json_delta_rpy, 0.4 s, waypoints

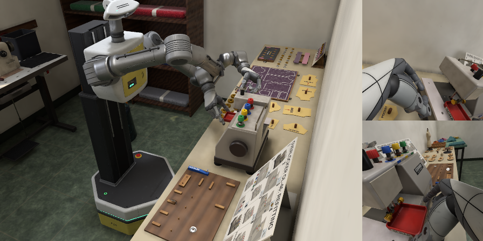R 615 -11 124, 68 2 -73, 1 -100 -2, 58, tips 10 0 134, 16 102 136, 7 47 80, -11 44 71. L 675 145 182, -1 -85 -53, -100 1 0, 4, tips 17 -36 122, 18 -66 124, 6 -46 80, -11 -44 72. Base. Camera 950 -1158 894, -37 75 -55, 91 42 -4

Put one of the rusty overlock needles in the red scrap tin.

{"right": {"position": {"x": -30.2, "y": -7.9, "z": 17.6}, "thumb": {"thumb_x": -0.3, "thumb_y": 0.3, "thumb_z": 0.0}, "index": {"index_x": -0.1, "index_y": 0.2, "index_z": 0.0}, "middle": {"middle_x": 0.0, "middle_y": 0.0, "middle_z": -0.6}, "ring": {"ring_x": 0.0, "ring_y": 0.2, "ring_z": -0.3}}, "left": {"position": {"x": 0.0, "y": -0.9, "z": 0.0}, "rotation": {"roll": 0.1, "pitch": 0.7, "yaw": 0.0}, "grip": 0.03, "thumb": {"thumb_x": -0.6, "thumb_y": -0.2, "thumb_z": -0.8}, "index": {"index_x": 0.6, "index_y": 0.8, "index_z": -0.1}, "middle": {"middle_x": -0.1, "middle_y": -0.2, "middle_z": 0.4}, "ring": {"ring_x": 0.0, "ring_y": 0.0, "ring_z": -0.8}}}
